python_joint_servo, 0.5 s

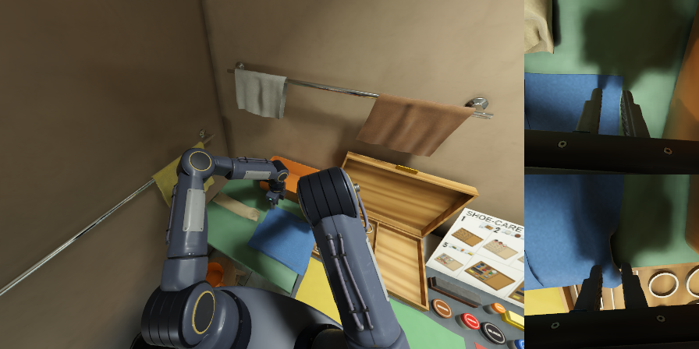R joints -46 65 -52 96 39 45 -91, 488 -100 34, 0 0 -100, 97 -26 0, 21. L joints 10 64 37 80 -61 65 -56, 545 89 34, -1 0 -100, 96 -26 -1, 21. Torso joints 580. Base. Head 15 45. Camera 53 22 736, 68 18 -71, 26 -97 0
right.servo_j([-0.804, 1.142, -0.906, 1.668, 0.688, 0.783, -1.590])
right.gripper.move(0.021)
left.servo_j([0.178, 1.121, 0.648, 1.399, -1.067, 1.139, -0.982])
left.gripper.move(0.021)
torso.move(0.580)
base.move(0.000, 0.000, 0.000)
head.move(0.260, 0.787)

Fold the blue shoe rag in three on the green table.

right.servo_j([-0.793, 1.170, -0.874, 1.694, 0.722, 0.727, -1.612])
left.servo_j([0.187, 1.148, 0.626, 1.413, -1.098, 1.095, -0.964])
head.move(0.263, 0.786)
